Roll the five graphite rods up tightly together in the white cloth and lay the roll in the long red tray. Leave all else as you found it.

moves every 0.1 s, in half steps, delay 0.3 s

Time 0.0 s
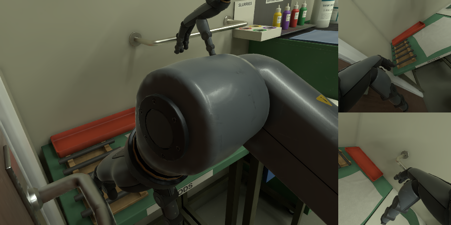C529 R515543422500600499424500564096t517487622i529606624m506607625r482607621e620497435 L486568307499600500577501436096t517513622i529394624m506393625r482393621e570552240

hold
R500504500 L500504500
R500518500e500518500 L500518500e500518500
R500534500e500536500 L500534500e500536500
R500548500e500546500 L500548500e503544499
R500550500e500544500 L500552500e504542500
R500548500e500544500 L500548500e503542499
R500542500e500542500 L500542500e500542500
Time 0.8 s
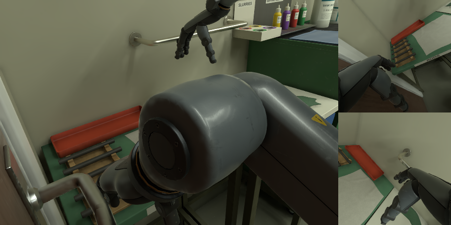C529 R515550422500600499424500564096t517487622i529606623m506607625r482607621e621503435 L486574307499600500577501436096t517513622i529394623m506393625r482393621e571558240

R500540500e500542500 L500540500e500540500
R500538500e500540500 L500538500e500540500
R500526500e500534500 L500526500e493540500
Le493524500
hold
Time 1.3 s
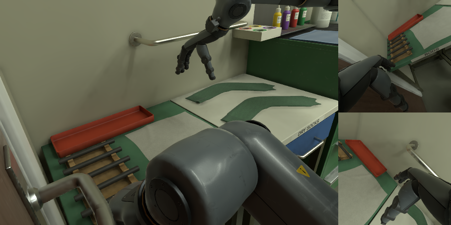C529 R515561422500600499424500564096t517487622i529606623m506607625r482607621e620512435 L486586307499600500577501436096t517513622i529394623m506393625r482393621e571567240

hold
hold
hold
R527500479t500503501i500497501m500496500r500496500 L487498541500514500500t500497501i500503501m500504500r500504500
R552500457t500509502i499491501m500491500r501491500 L474494580500528500500t500491502i499509501m500509500r501510500
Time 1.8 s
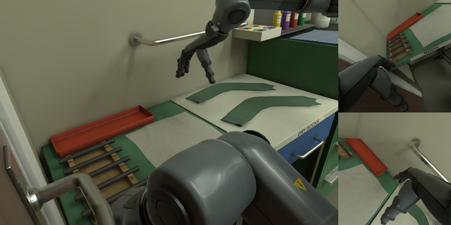C529 R515563422500600499424500564096t517487622i529606623m506607625r482607621e620517435 L486588307499600500577501436096t517513622i529394623m506393625r482393621e570572240

R565500448t500511501i499489501m500488500r501488500 L467492592500530500500t500489501i499511501m500512500r501512500
R560500452501500498500t500511501i499488500m500488500r501488500 L462494585500524500500t500489501i499512500m500512500r501512500
R539498470t500511500i499489500m500488500r501488500 L454496580500518500500t500489500i499511500m500512500r501512500
Rt500511500i499489500m500488500r501488500 L449500572500512500500t500489500i499511500m500512500r501512500
Rt500511500i499488500m500488500r501488500 L443510563500508500500t500489500i499512500m500512500r501512500
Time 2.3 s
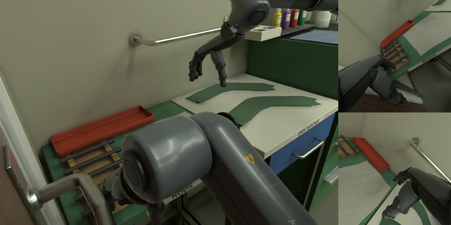C529 R526563414499600500424499564082t517497624i528595625m506596625r483596621e627516436 L481587322500600500565500424082t517503624i528405625m506404625r483404621e556574245

Rt500511500i499489500m500488500r501488500 L442516556t500489500i499511500m500512500r501512500
Rt500510500i499488500m500488500r501489500 L463512534t500490500i499512500m500512500r501512500
R501500498t500509500i500495500m500495500r500495500 Lt500491500i499511500m500512500r501511500
Rt500503500r500496500 L501500498t500491500i499506500m500505500r500505500
Rt500507499i500494499m500497499 Lt500498500i500501500m500501500r500503500
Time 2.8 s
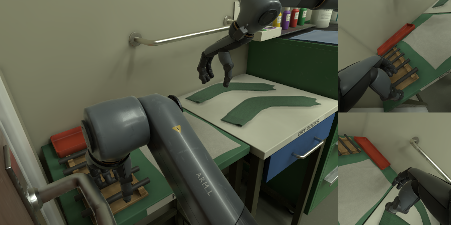C529 R529563412500600500424500565044t517515624i526575625m506575625r485575621e629515436 L466589340501600499558499418044t517485624i526425625m506425625r485425621e535574259

Rt500501500i500498500m500497500 Lt500492498i499507498m500504499
Rt500504500i500498500m500499500 Lt500498500i500502500m500502500
Rt500501500i500501500m500500501 L500500496t500496499i500503499r500501500 B501500499
R503500502 L503500488500498500500t501488497i500506499m500503499 B502500495
R509500505500502500500m500499500 L505500484t500499500i500500501m500501500 B504500490
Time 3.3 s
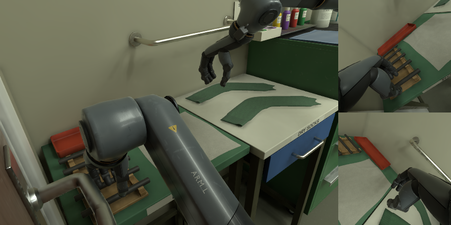C529 R529563411500600500424500564033t517521624i526570625m506571624r485571621e629515436 L466589339500600500558500419026t517476623i525434624m506432624r486432621e535574259

R514500511500504500500 L507500481500498500500t500494499i500502500m500502499 B506500485
R516500512500504500500 L507500476500496500500t499505502i500495501m500498501 B507500481
R513500510500504500500 L506500471500496500500 B508500480
R510500506 L506500464500496500500 B508500480
R503500502 L503500460500494500500t500502500 B508500483
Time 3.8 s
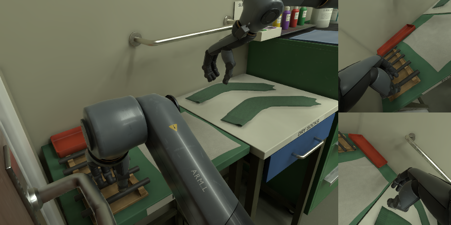C529 R534563418500600500428500569031t517523623i526571624m506571625r485571621e635514437 L467589342500600500557500418018t517469622i525436624m506434624r486432621e535574260

R497500498 L502500459500492500500 B507500485
R491498495500498500500 L500500465500494500500 B505500490
R488500493 L497502470500496500500e515502491 B502500495
R486500489500496500500 L496500476500496500500
R486498489500496500500 L496500479500496500500
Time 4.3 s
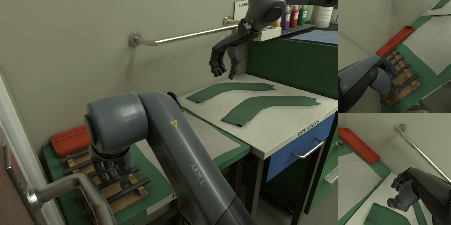C529 R538563425500600500432500574031t517523623i526571624m506571625r485571621e640514437 L467589344500600500556500417025t517474623i525433625m506432625r486432621e534574261

R490498494 L498500487
R495500497500498500500 L499500495498498499500
hold
L500500500500500500500
hold
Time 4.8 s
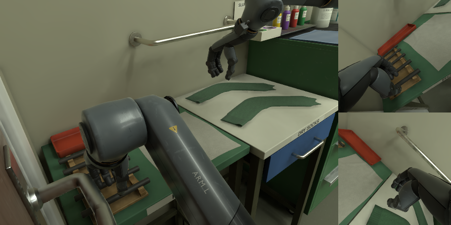C529 R535563424500600500431500572031t517523623i526571624m506571625r485571621e637515438 L466589339500600500558500419025t517474623i525433625m506432625r486432621e536574260

hold
hold
R500500500
R499502497497500501500
R496506488495498501500
R492512479489496503500e496500500
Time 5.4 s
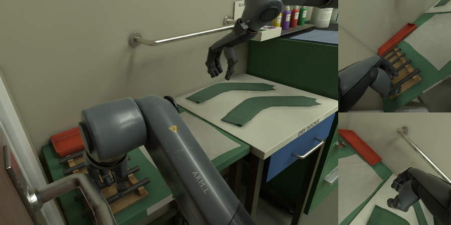C529 R535563424500600500430500572031t517523623i526571624m506571625r485571621e637515438 L466589339500600500558500419025t517474623i525433625m506432625r486432621e536574260

R488516467482496506500e496500500
R484520457476494509500e498506499
R482524445469494509500e498512499
R480524436463496510500e494510499
R476520429457498513500e494508499
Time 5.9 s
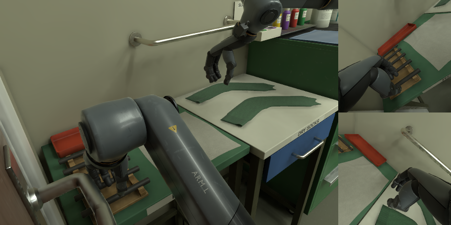C529 R533565418497599490428505570031t517523623i526571624m506571625r485571621e637515438 L466589339500600500558500419025t517474623i525433625m506432625r486432621e536574260

R473516422451500515500e494512499
R471508421446502516500e498514499
R469500425439508519500e495514497
R463492430435514519500e497516498
R458486442432522519500e495520497
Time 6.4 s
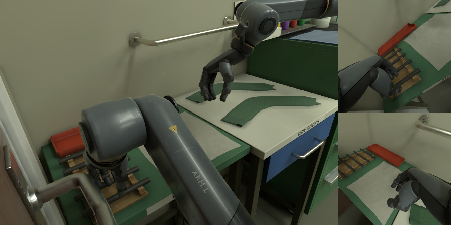C529 R526570395487585448425525561031t517523623i526571624m506571625r485571621e635519437 L466589339500600500558500419025t517474623i525433625m506432625r486432621e536574260

R455480458427530519500e493518496
R450476481426538518500e496520495
R456456503415552509500e507514497
R469430521395564495500e517504499
R483416532382566486500e528496501
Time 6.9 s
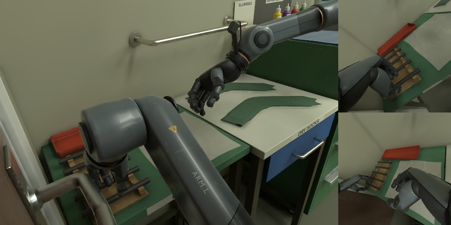C529 R515565381464541416430548553031t517523623i526571624m506571625r485571621e633522437 L466589339500600500558500419025t517474623i525433625m506432625r486432621e536574260

R490422543378562481500e528492501
R493438554379560480500
R498454564377560479500
R505474569375560478500
R514492569374560477500e524492498
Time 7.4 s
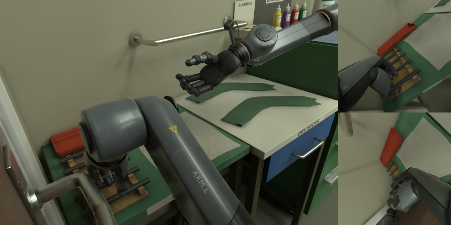C529 R507545389420472447460591511031t517523623i526571624m506571625r485571621e637522436 L466589339500600500558500419025t517474623i525433625m506432625r486432621e536574260

R520508566375560478500e526488500
R528524562380558478500e523488497
R534540551384558478500e523490497
R540548541389560479500e523490497
R547554531393562479500e521492496
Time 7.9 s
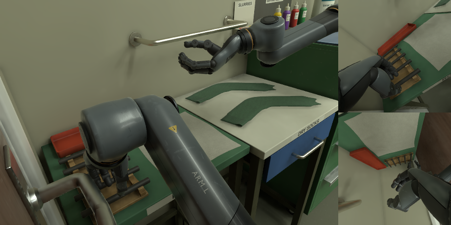C529 R510543412409488539461557427031t517523623i526571624m506571625r485571621e646519436 L466589339500600500558500419025t517474623i525433625m506432625r486432621e536574260

R550556519400560479500e521492496
R553558509407560480500e518488497
R554556500415560481500e518490497
R554552496423558481500e516492496
R554546488430554481500e514488497
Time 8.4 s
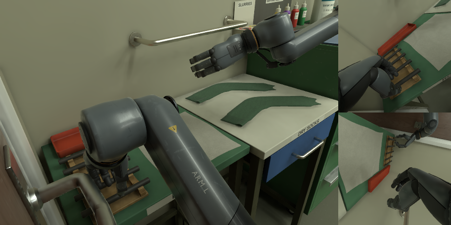C529 R522558420440552561428499430031t517523623i526571624m506571625r485571621e650517435 L466589339500600500558500419025t517474623i525433625m506432625r486432621e536574260

R551542486439552481500e515488498
R545536483447548484500e511492497
R544532482456544485500e511492497
R539528482463538484500e508494498
R534522483468532487500e504494498
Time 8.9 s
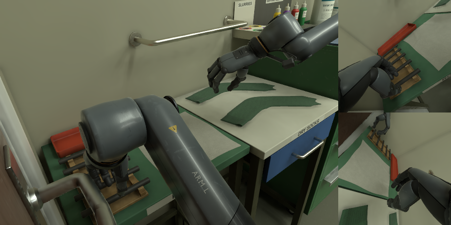C529 R537573417480593531403484483031t517523623i526571624m506571625r485571621e655514435 L466589339500600500558500419025t517474623i525433625m506432625r486432621e536574260

R527518486474526489500
R521512489482520491500
R514508492488514493500
R508504495493508496500
hold
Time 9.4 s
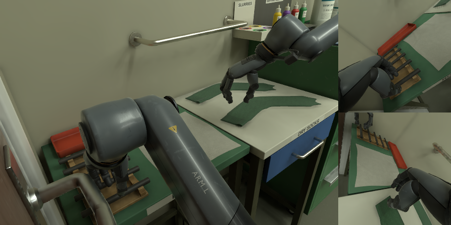C529 R547579412497600504401497517031t517523623i526571624m506571625r485571621e657513434 L466589339500600500558500419025t517474623i525433625m506432625r486432621e536574260

hold
L500504500
L497522505
L495540509500498500500
L496542507
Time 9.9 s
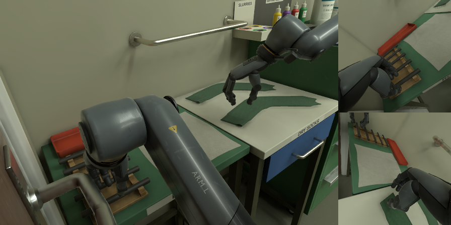C529 R549580411500600500402500522031t517523623i526571624m506571625r485571621e658513434 L466589339500600500558500419025t517474623i525433625m506432625r486432621e536574260

L498530503
L500514500
L500504500
hold
Lt500498500i500504500m500503500r500503500
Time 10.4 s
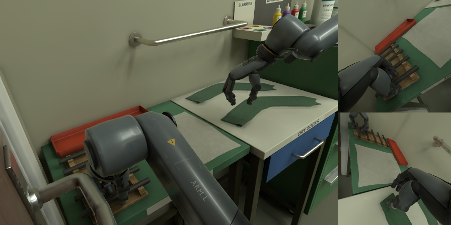C529 R549580411500600500402500522031t517523623i526571624m506571625r485571621e658513434 L465597341500600500559500419025t517474623i525433625m506432625r486432621e538575260

Lt500495500i499506500m500506500r500505500
Lr500505500
Li499506500m500506500r500505500
Lt500496501r500505500
Lt500497500r500503500
Lt500499499i500503499m500502499r500504500
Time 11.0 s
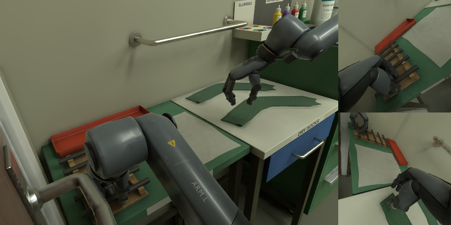C529 R549580411500600500402500522031t517523623i526571624m506571625r485571621e658513434 L465597341500600500559500419015t517469623i525438625m506438625r486437621e538575260

Lt501495498i500505498m500503499r501506500
L501498498t501491497i499507498m500504498r500502499
L501484498t501489497r500503499
L500470500t501487496i500506498r500503499
L499462502i499507498m500503499r500502499
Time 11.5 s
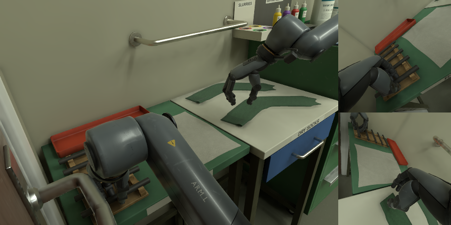C529 R549580411500600500402500522031t517523623i526571624m506571625r485571621e658513434 L465597341500600500559500419011t517469623i524442625m506441625r487443622e538575260

L500466500r500502499
L500478500
Lt501489497r500501500
L500498500
Lt501490497
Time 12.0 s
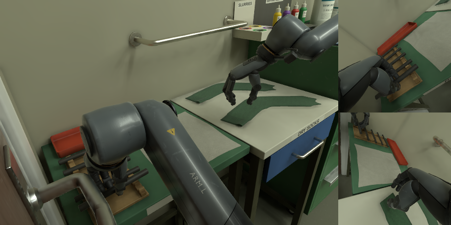C529 R549580411500600500402500522031t517523623i526571624m506571625r485571621e658513434 L465590341500600500559500419010t517468623i524442625m506442625r487443621e536574261

L500498507t501491498i500506498r500502499
L500494547500502500500t501492498m500502499
L501490590
L507490607500502500500i500505498r500501500
L514492607500502500500t501492498
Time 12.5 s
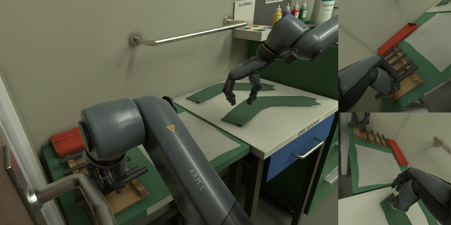C529 R549580411500600500402500522031t517523623i526571624m506571625r485571621e658513434 L465589341500600500559500419010t517468623i524442625m506442625r487443621e535574261

L526492600
L532492593499502502500
L537496588t501491497
L541498586502502501500
L549498581i500506498r500502499
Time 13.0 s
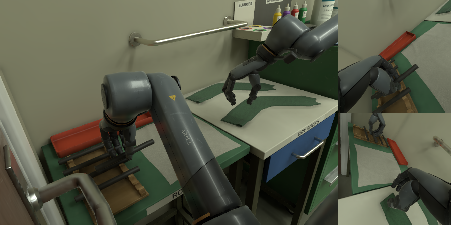C529 R549580411500600500402500522031t517523623i526571624m506571625r485571621e658513434 L468587367500600500558500418010t517468623i524442625m506442624r487443621e526575279

L555498576t500489497i499507497
L560500570t501488497i499508497m500503499
L567504567
L578510560t501487496e504496528
L580516549e503498518
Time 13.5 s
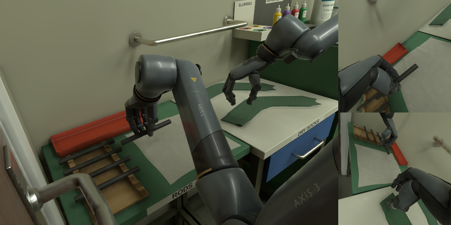C529 R549580411500600500402500522031t517523623i526571624m506571625r485571621e658513434 L481587392500600500557500418010t517468623i524442625m506442624r487443621e525574297

L552512527t501488497
L518504509t501489497
Li499507498
R500500500 Lt501490497m500502499
hold
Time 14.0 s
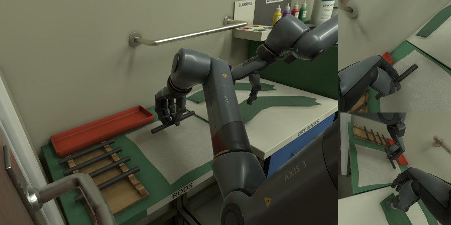C529 R549580411500600500402500522031t517523623i526571624m506571625r485571621e658513434 L497590404500600500557500418010t517468623i524442625m506442625r487443621e527574302

Li500506498
L500512500500502500500t500491498
L498534499t500492498
L498544499500502500500r500501500
L498540499500502500500m500501500
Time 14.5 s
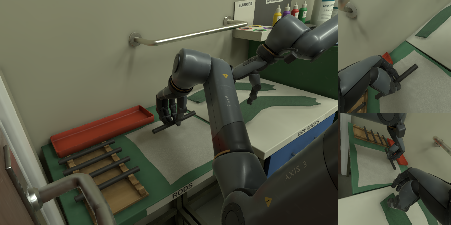C529 R549580411500600500402500522031t517523623i526571624m506571625r485571621e658513434 L497590404500600500557500418010t517468623i524442625m506442625r487444621e527574302

L500534500i500505499
L500526500t501492498r500502499
L500516500t501493498
Lt500494498i500504498
Lr500501500
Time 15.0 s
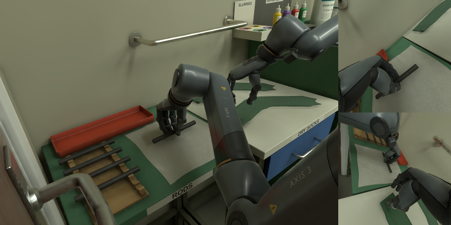C529 R549580411500600500402500522031t517523623i526571624m506571625r485571621e658513434 L497599404500600500555500417010t517468623i524442625m506441625r487443621e529575299

Lt501494499i500505499m500503499
Lt501491498i499506498
L500502500t501489497i499508497m500504498r500502499
L500504500t501490498i499507498
L501504498t501491498i500505499m500503499
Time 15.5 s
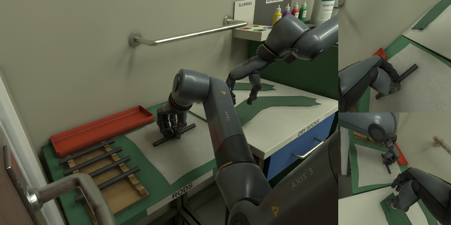C529 R549580411500600500402500522031t517523623i526571624m506571625r485571621e658513434 L497601404500600500555500417011t517469623i524442625m506442625r487444621e529576299

Lt501492498m500502499r500501500
hold
L500504500t500494499i500504499
Lt500495499m500502500
Lt500495499i500503499m500501500r500499500
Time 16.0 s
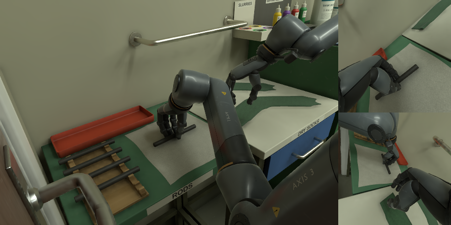C529 R549580411500600500402500522031t517523623i526571624m506571625r485571621e658513434 L497602404500600500555500417010t517469624i524443625m506443625r487444621e529576299

Lt500498499i500498499m500497500r500496500
L500502500t500501500i501494500m500494500r499492500
Lt500502500i501493500m500493500r499492500
Lt500502500i501493500
Lt500502500i501494500
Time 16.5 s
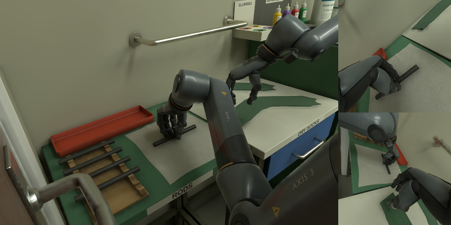C529 R549580411500600500402500522031t517523623i526571624m506571625r485571621e658513434 L497602404500600500555500417012t517470624i525442625m506441625r486442621e529576299

Lt500502500
Li500497500
hold
Lt500502500m500499500
L500500500
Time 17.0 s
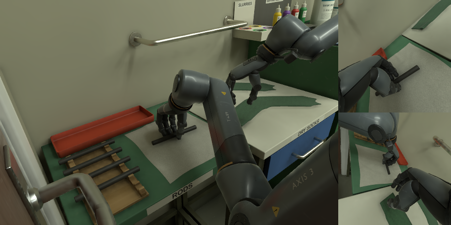C529 R549580411500600500402500522031t517523623i526571624m506571625r485571621e658513434 L497602404500600500555500417020t517471624i525433624m506436625r486435621e529576299

L500498500t501502500i500500501
L498486499
L495464497t500497500m500501500r500504500
L477448484i500500499r500503500
L449446461t500499500m500499500r500501500
L432460442t500503500i500499500m500497500r500496500
L433480433t500504500r500495500
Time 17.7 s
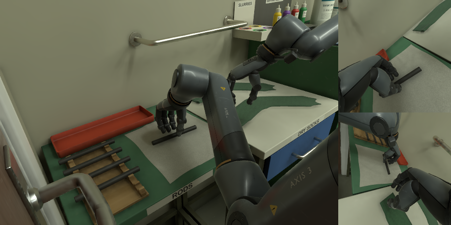C529 R549580411500600500402500522031t517523623i526571624m506571625r485571621e658513434 L495595403500600500555500417020t517471624i525433625m506435625r486438621e527575299

L437492426
L440496426500498500500r500498500
L441498424
L440500421500498500500
L442500415500496500500
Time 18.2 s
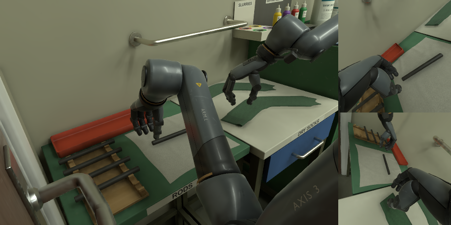C529 R549580411500600500402500522031t517523623i526571624m506571625r485571621e658513434 L479589387500600500555500417025t517474624i525432625m506433625r486433621e523574290

L444500412
L444500407498496499500
L446500401498496499500
L459500421
L479500461500498500500
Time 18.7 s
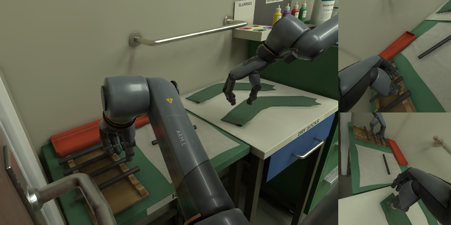C529 R549580411500600500402500522031t517523623i526571624m506571625r485571621e658513434 L464589364500600501557500418025t517474623i525432625m506433625r486432621e522573275

hold
hold
hold
hold
L504522498
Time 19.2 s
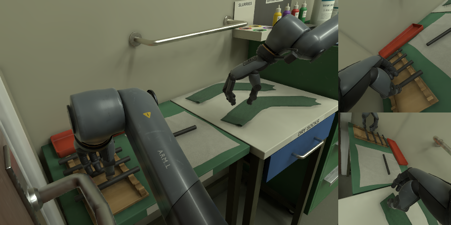C529 R549580411500600500402500522031t517523623i526571624m506571625r485571621e658513434 L457589351500600500559500419025t517474623i525432625m506433625r486432621e523571266

L505542496
L504542498
L502530501
L500516500
hold
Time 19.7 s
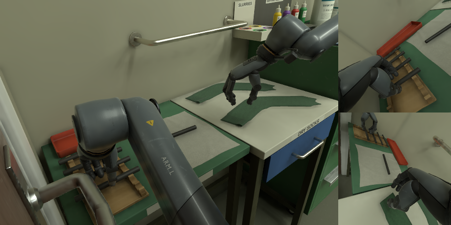C529 R549580411500600500402500522031t517523623i526571624m506571625r485571621e658513434 L458595351500600500559500419025t517474623i525432625m506432625r486432621e526572265

hold
Lt500497500i500504500m500503500r500503500
Lt500495500i499506500m500505500r500505500
Lt500495500i499506500m500505500r500505500
Lt500496500i499506500m500505500r500505500
Lt500496500m500505500r500504500
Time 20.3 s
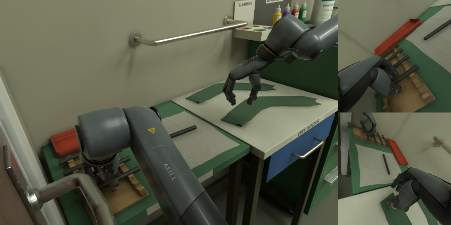C529 R549580411500600500402500522031t517523623i526571624m506571625r485571621e658513434 L458598351500600500559500419022t517473624i525434625m506434625r486434621e526572265

Lt500498500i500502500m500501500r500503500
Lt500496498i500504498m500500499r501506500
Lt501491497i500506497m500501498
L500496500t501488496i499507497m500503498r500503499
L500484500r500504498
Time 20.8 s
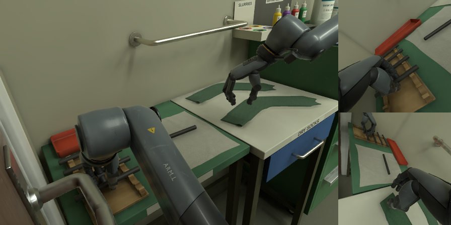C529 R549580411500600500402500522031t517523623i526571624m506571625r485571621e658513434 L458597351500600500559500419012t517468624i525440625m506439625r486440621e526572265

L500470500m500502500
L500462500r500502499
L500462500
L500478500
hold
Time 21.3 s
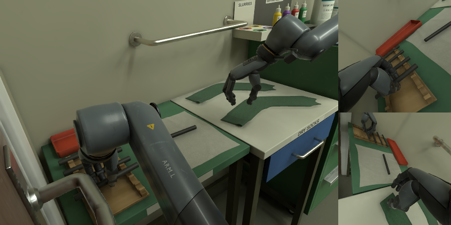C529 R549580411500600500402500522031t517523623i526571624m506571625r485571621e658513434 L458594351500600500559500419010t517467623i525441624m506441623r487443621e525572265

hold
L531498538500502500500
L560498574500506500500
L572496589499508502500
L572498586499506502500
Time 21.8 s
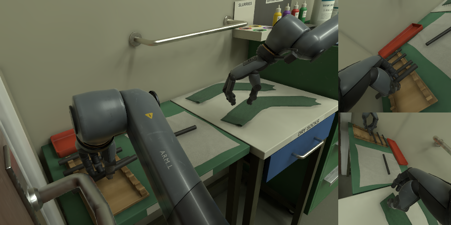C529 R549580411500600500402500522031t517523623i526571624m506571625r485571621e658513434 L458590351500600500559500419010t517467623i525441624m506441624r486442621e524571265

L571498583500506500500
L569498579
L565498577501504498500
L568500577
L573510573502502501500
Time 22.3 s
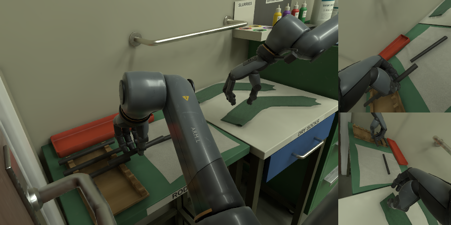C529 R549580411500600500402500522031t517523623i526571624m506571625r485571621e658513434 L475589372500600500555500416010t517467623i525441624m506441624r486442621e524574277

L580520565
L573534549
L557546533
L532546517
L510536506t501492498i500504499m500502499
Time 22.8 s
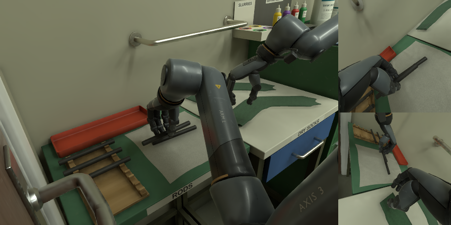C529 R549580411500600500402500522031t517523623i526571624m506571625r485571621e658513434 L494592392500600500553500415010t517467623i525441624m506441624r486442621e527576291

L502518501t500497500i500501500m500501500r500501500
Lt500501500i500499500m500499500r500499500
Lt500501500m500498500r500498500
Lt500502500i500498500m500498500r500497500
Li500498500m500497500r500497500
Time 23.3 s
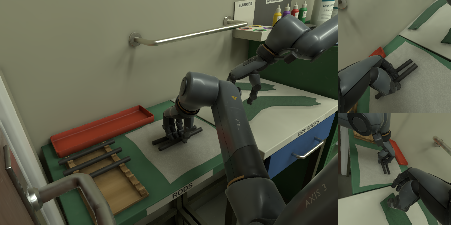C529 R549580411500600500402500522031t517523623i526571624m506571625r485571621e658513434 L502601397500600500553500415011t517468623i525440625m506441624r486442621e532577292

Li500497500m500497500r499494500
Lt500501500i500497500
Li500498500
hold
hold
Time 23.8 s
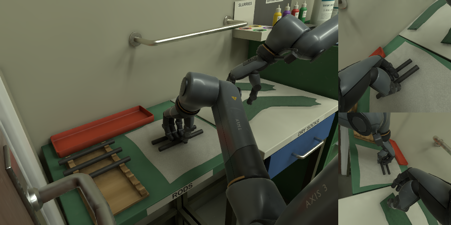C529 R549580411500600500402500522031t517523623i526571624m506571625r485571621e658513434 L502601397500600500553500415016t517470623i525438624m506437624r486438621e532577292

L500480500
L496458495t500503500i500498500m500497500r500497500
L470444480i500497500
L442446460t500503500r500498500
L427466451
